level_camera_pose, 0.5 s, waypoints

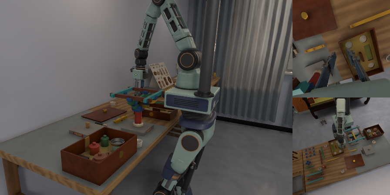R -39 338 1312, -3 100 2, 54 0 84, 44. Base. Camera 1273, 1 25 97, 100 -3 0
R490585578497600502554500584044 B500500500

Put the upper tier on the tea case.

R521599588500600500543500590044
